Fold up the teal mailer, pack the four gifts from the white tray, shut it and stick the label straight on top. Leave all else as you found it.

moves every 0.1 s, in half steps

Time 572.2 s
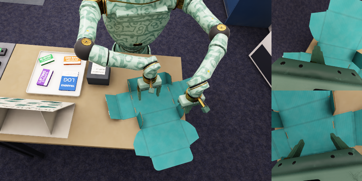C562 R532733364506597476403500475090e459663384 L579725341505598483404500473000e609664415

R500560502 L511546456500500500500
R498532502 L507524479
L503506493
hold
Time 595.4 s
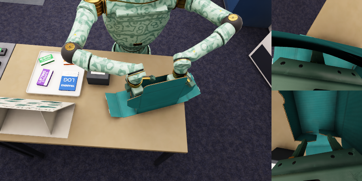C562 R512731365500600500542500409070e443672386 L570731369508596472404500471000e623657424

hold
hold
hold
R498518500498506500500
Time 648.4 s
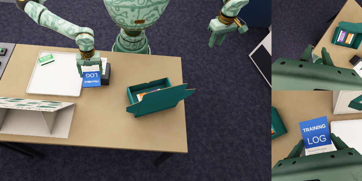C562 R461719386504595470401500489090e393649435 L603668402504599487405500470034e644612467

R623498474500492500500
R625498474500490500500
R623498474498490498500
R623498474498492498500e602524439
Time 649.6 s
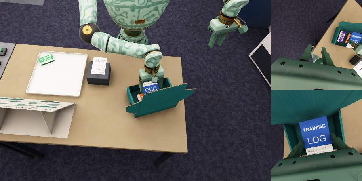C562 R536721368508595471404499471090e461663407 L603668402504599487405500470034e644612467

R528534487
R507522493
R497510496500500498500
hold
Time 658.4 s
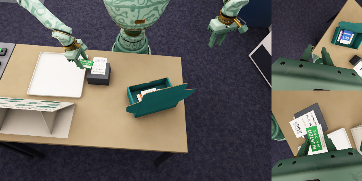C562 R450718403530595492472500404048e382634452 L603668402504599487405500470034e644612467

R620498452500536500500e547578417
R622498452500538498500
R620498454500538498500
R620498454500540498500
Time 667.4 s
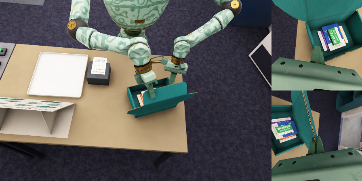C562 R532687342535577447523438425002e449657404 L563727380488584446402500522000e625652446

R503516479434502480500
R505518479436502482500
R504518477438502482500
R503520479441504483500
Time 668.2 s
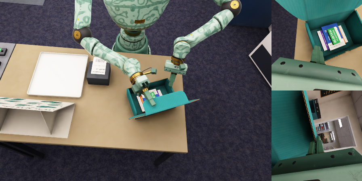C562 R534696335547501412499400499002e448684423 L563727380488583446402500522000e625652446

R503524479460506488500e556500497
R503524479466506491500e566498497
R500518486488504498500e539504504
R496510499509504505500e494510511
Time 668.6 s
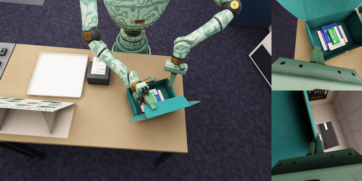C562 R535699332547477415493403522002e459684422 L563727380488583446402500522000e625652446

R484490527519506507500e450524526
R475472557523506506500e423530539
R469466574528504508500e417524540
R470470580532502509500e423508527
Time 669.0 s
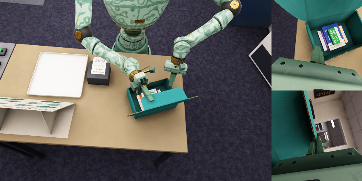C562 R532694343546496411499400504002e445688429 L563727380488583446402500522000e625652446

R471478584536500510500e432494515
R475486581536498510500e445490509
R484494551521496507500
hold
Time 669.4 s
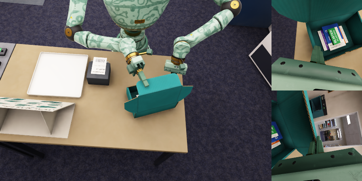C562 R527692358544521413506402480002e435687431 L563727380488583446402500522000e625652446

hold
hold
R498494502502496500538
R495488505506496501500 L505520507
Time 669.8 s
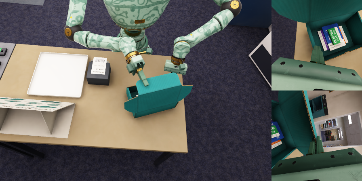C562 R526691358544522413506403478017e435687431 L563727380488583446402500522000e625652446

R483474523511496504500 L505508507
R474466541519498505512 L505492507
R466454528532506499500 L503470506
R462450504543512493500 L504448499502502500540e509462494
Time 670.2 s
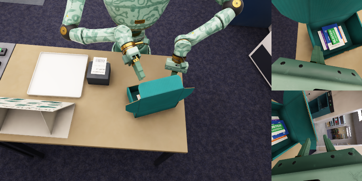C562 R520683363542538417506408461044e431684429 L563723381488585448402500522000e626650446

R462452480553518487500 L520436489504508497540
R464458465560522482500 L537428478506514497534
R465474459564524482500e535464452 L548420472506516497500
R463490459564526482500e527460453 L550418472506516497500
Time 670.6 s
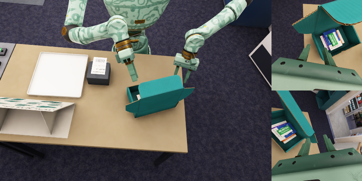C562 R512676355536566434486433427044e436678421 L571707376485586452405501531043e631638447

R463502461562526482500 L550418472506518497500
R465514461562524482500 L550420472508518497500
R465532461562524480500 L548424472508518497500
R468548463560522482500 L542438473506520497500
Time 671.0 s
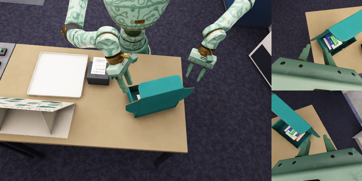C562 R504680347536585462464475410044e440671413 L582691370481589458410501544043e635627450

R474554466551510488500 L530466473504534497500
R487552468537490492500 L516496475502546498500
R499546472520466497500 L507516479500548498500
R510536476506452501500 L503520481500540500500
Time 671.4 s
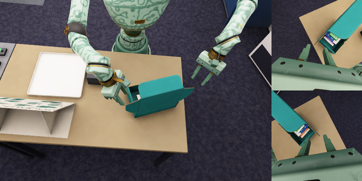C562 R502691340543589489475500403044e446665408 L585690365470589467428502569043e633629448

R510526484498464502500 L502518486500524500500
R507516491 L501512492
R501508496 L500504498
R498500498498500500500 L500500500
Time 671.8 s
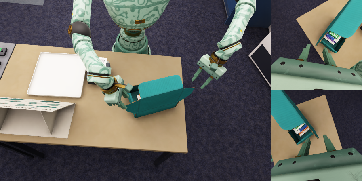C562 R504694338544590493486499401044e451662406 L585692363468589469433502574043e631632446

hold
hold
R508526501496500499500 L487524494496500499500
R517550503491502497500 L476546488493500497500
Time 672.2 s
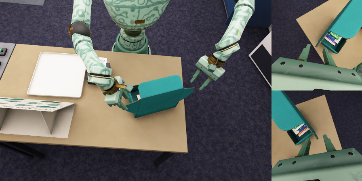C562 R505697338544589491486497401044e451663407 L584696362468589467433503574043e631633446

R517552507491502497500 L472550488493498497500
R512536512494504499500 L477538496493498497500
R506518521496506499500 L482522511494496499500e500502500
R501506528496508499470 L485510523494492499470
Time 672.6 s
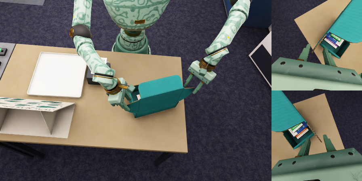C562 R507704341545588485483493402039e449670411 L579703362471588463431507572043e628636444

R499502531493518497500e477540532 L484502525494484499500
R501504532495530495477 L478504526492474501460
R505504534496546490500 L476504524492456503485
R503506530496562490500 L480504524493438505500
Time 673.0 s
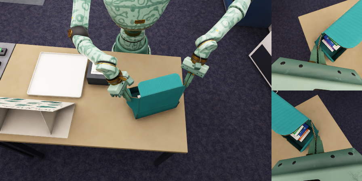C562 R508705348543585471457491410002e444679419 L574704367480585452415510552002e631635446

R507504529496568488500 L475504522491432506500
R511506529494568489500 L473506519489430508500
R514508526494568487500 L472508513485430508500
R516510526493566485500 L469510509483434509500
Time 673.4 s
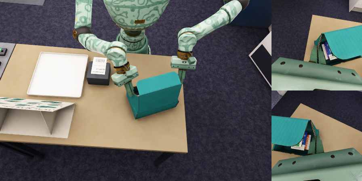C562 R511706354533580450422493438002e446689429 L569705371501581441401508509002e626639442

R518510523491564481500 L469510507482436511500
R518512523487560482500 L469512509478438512500e443544471
R512518526481546481500 L472518515471452507500e446550478
R504524528471528482500 L477526520466468502500e456558493
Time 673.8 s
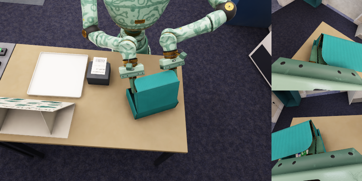C562 R514710359518568429402504479002e454697442 L563708373525568431407498463001e615649437

R496530527463512486500 L483532523461486494500e469562507
R492534524460500490500 L490536526460498488500
R491538522459496495500 L492542526459504484500e479576530
R493540519457498495500 L494544523459504482500e476588542
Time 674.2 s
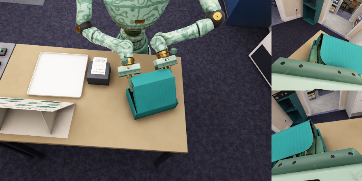C562 R513717364522540411403507479002e443701454 L561716378531540414407493463001e609663440

R494540515457498495500 L497546519459502482500e472590549
R496540515461496496500 L497544517463502484500e469576546
R500528510477498498500 L498532512478502487500e479548530
R503510506494500501500
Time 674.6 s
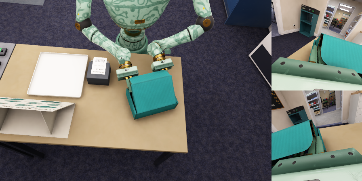C562 R512724367525517405403507476002e441702462 L560722380532517407406494466001e604678449

hold
L498506502
R502500498503498504516
R501500492501496506500
R496498490499494508500
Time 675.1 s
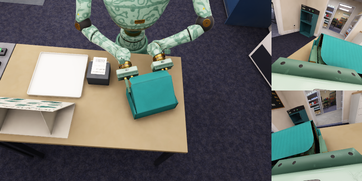C562 R512724366527518405404506474018e440702461 L560722380532517407406494466001e604679449

R486492516499496508500
R477488548501500504500
R462484543500510500500
R448480517500518502500
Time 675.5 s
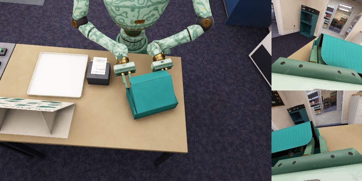C562 R507722373525518405403503475018e435702467 L560722380532516407406494466001e604679449

R447474497506514511500
R453466487514500522500e452480477
R468456489524476535500e419456436
R485450494531454544500e399430403
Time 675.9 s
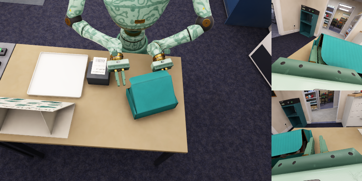C562 R498716372521528406403494477018e425697463 L560722380532516407406495466001e604678449

R492450499536444547500e406408384
R492450501538442548500e422392379
R497450505539440552540
R509454507538438557540
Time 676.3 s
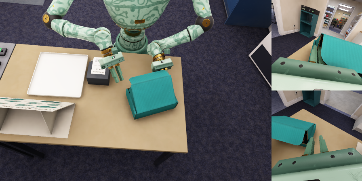C562 R496705372539564434432473432030e409677439 L560722380533516407406494466001e604679449

R540464510532436560540
R581478511524434561522
R609486511520432564500
R619488511517432564500
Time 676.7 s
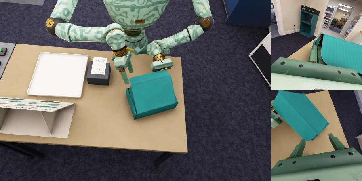C562 R510700374528590466486469406080e427665415 L560722380533516407406495466001e604679449

R609496511517440556500
R591514512519454543500
R571534511521470529500
R550552510521488515500
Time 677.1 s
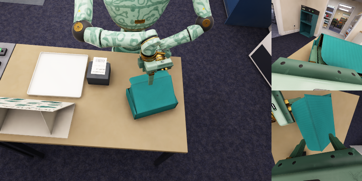C562 R529703376505599486529485405080e458657404 L560722380532516407406495466001e603679449

R532552509517498507500 L502506498504500499516
R517536505 L501506496506500497500
R508518501 L497502509e505512515
L488492536502500498500
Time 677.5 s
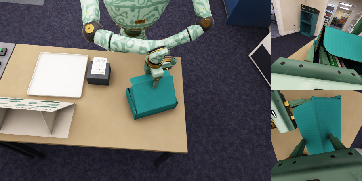C562 R534711377501600494530494405080e466659406 L560723380533518407406497466017e604679450

L488488553506508499500
L498488549512522498500
L511488533522540498500
L526490522532556499500
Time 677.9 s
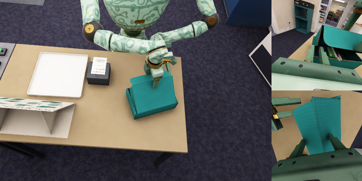C562 R534711377502600493530493405080e466660406 L559720390518526405402500482017e614675453

L531492513534560498482
L525498506532554499500e582386503
L509506492522536498500e543432505
L492516477510518500500
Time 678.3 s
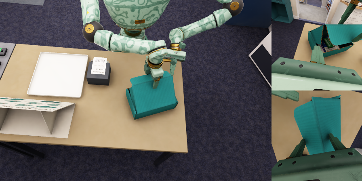C562 R534711377502600493530493405080e466660406 L563720391484545412402501518000e630654452

L486516474
L492508485502500500500
hold
L500498500
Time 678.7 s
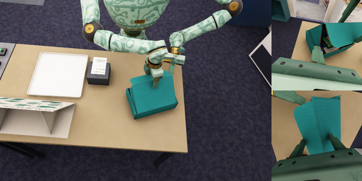C562 R534711377502600493530493405080e466660406 L562722388482547413402500520000e628654450

hold
L497504496
L494516491
L494522489
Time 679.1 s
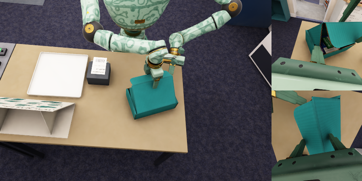C562 R534711377502600493530493405080e466660406 L561724387482547413402500520000e627655450

L497522494
L500518500
L500518502
L501518504
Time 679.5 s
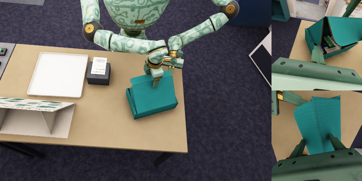C562 R534711377502600493530493405080e466660406 L561727385482546413402500520000e626658450

hold
hold
hold
R507496503487500496482 L503522504e495500493
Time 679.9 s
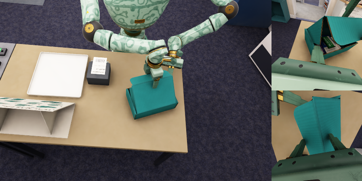C562 R534710377502600493530493405080e466660406 L560727386482544412402500520000e626658450

R513492506472500490500 L503524504
R515498504468500489500
R512510496472500490500e486528512
R510524486483500495500
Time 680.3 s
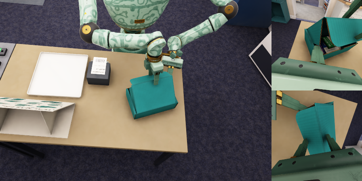C562 R537710378508596473529471409062e462664407 L560727386482543412402500520000e625658449

R509534478
R510536472504500501500
R510536474506500501500
R505536483498500498500
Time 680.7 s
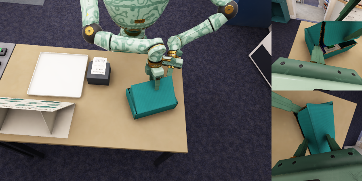C562 R538717374509596472529471409063e465666409 L560727386482543412402500520000e625658449

R501542494487500496500
R496544503479500493500
R495536507474500492500
R497524507483500495500
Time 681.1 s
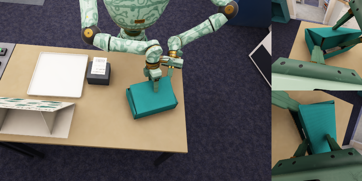C562 R538724374513590459527457414063e461672412 L560727386482543412402500520000e625658449

hold
hold
hold
R500502498511500504500
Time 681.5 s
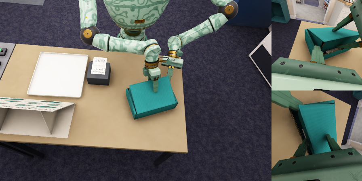C562 R538725375514589456527454415063e460673413 L560727386482543412402500520000e625658449

R498500500521500507500 L503520504
R498500500526500508500 L505502505
R498502502524500508500 L508482509508502499500
R497504507519500507500 L520462525e531466515
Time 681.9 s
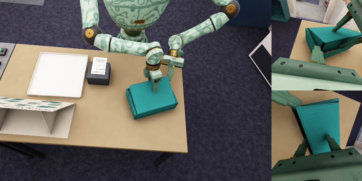C562 R538725375509595470529469410063e463670411 L561726387482546413402500521000e627657450

R494506515517500503519 L532452547
R493508519513500504500 L545452564e562476567
R493514519511502504500 L547456563
R496522515 L531472542
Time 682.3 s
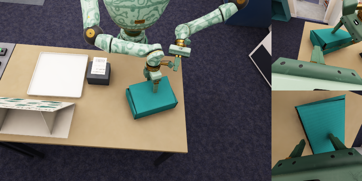C562 R537726378506597479529478407082e464670411 L570716398481547414402500521000e639650462

R496532513
R497530509
R497524505 L500500500
R499518504
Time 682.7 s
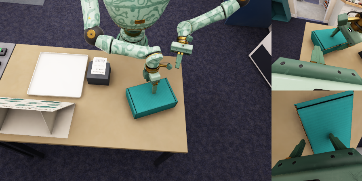C562 R536732380506598479529479407082e464672413 L571714400481547414402500521000e640649464

R498516502
R498512502
hold
hold
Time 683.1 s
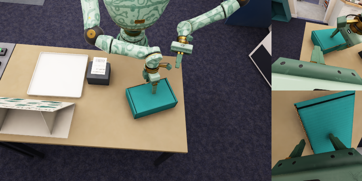C562 R536733380506597478529477407082e464673413 L571714400481547414402500521000e640649464

hold
hold
L502502498
hold
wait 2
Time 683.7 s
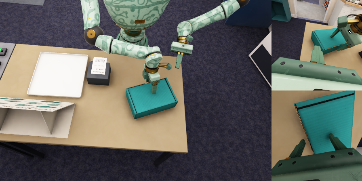C562 R536733380506597478529477407082e464673413 L571715400481547414402500521000e640650464

R498480502 L532498497527486502500
R498450502 L562494494553472503500e515430493
R500426500 L573490498563466504500
R500430502 L573490502565466504500e507422493
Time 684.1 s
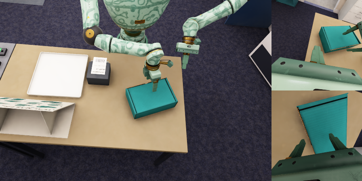C562 R536724380506598480529479407082e463670411 L582714399493570429400495505000e643638463

R500454500 L574488504567464503500e500426488
L572486505567464503500
L569484503567464503500e486446474
L563480504563468504500e484466474
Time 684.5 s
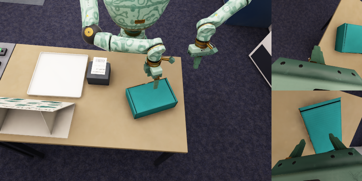C562 R536718380506598480529479407082e463667409 L597711400505595468403497476000e642625460

R500498502 L537484504541480503500
hold
hold
L500500502
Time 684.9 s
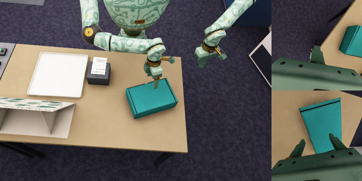C562 R536718380506598480529479407082e463667409 L602709400505599486405500468000e640623458

hold
hold
R500494500 L500494502
R500480500e498476500 L498480502e504502510
R500464500e498456502 L498464500e505498515
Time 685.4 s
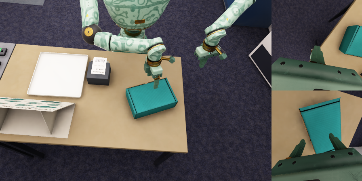C562 R536717380506598480529479406082e463665409 L602708400505599486405500468000e641623459

R498450502e499446504 L500450500e503488518
R499448504e499448504 L500448502e503480516
R500454500e499450506 L500454500e500478512
R500462500e501454508 L500462500e498478511
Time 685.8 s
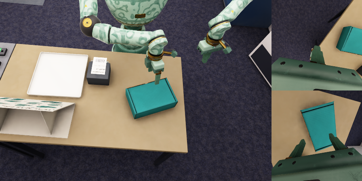C562 R536706380506598480529479407082e463654410 L602697400505599486405500468000e641619462

R500460500e501454508 L500460500e498480511
R500464502e501458508 L500464500e497484509
R500478502e501470508 L500480502e497494509
R500494502e499488506 Le499506504
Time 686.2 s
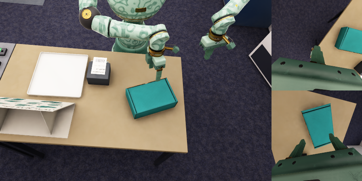C562 R536699380506598480529479407082e464645412 L602690400505599486405500468000e640616464

hold
hold
hold
hold
